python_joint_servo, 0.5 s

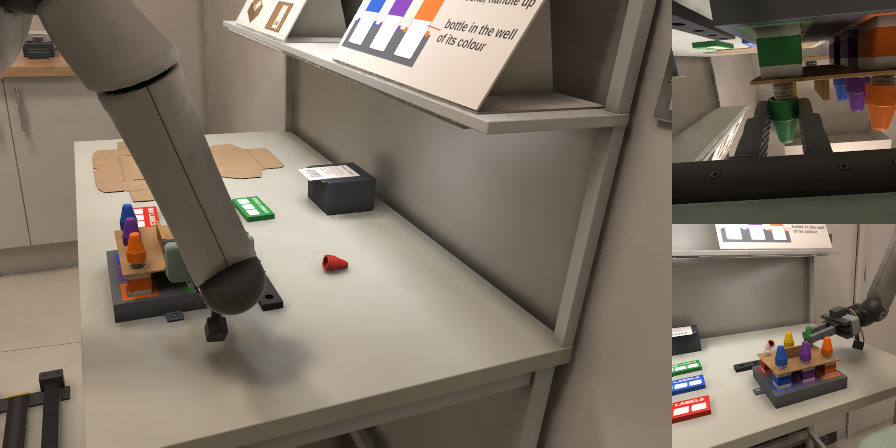R joints 34 38 19 126 64 74 21, 420 94 99, 0 98 -22, -100 0 0, 25. Torso joints 466. Base. Camera 292 -695 465, 37 84 -39, 92 -38 5
arm.servo_j([0.599, 0.661, 0.325, 2.204, 1.109, 1.286, 0.362])
arm.gripper.move(0.025)
torso.move(0.466)
base.move(0.000, 0.000, 0.000)

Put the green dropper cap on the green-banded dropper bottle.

arm.servo_j([0.597, 0.685, 0.322, 2.200, 1.108, 1.278, 0.347])
arm.gripper.move(0.015)
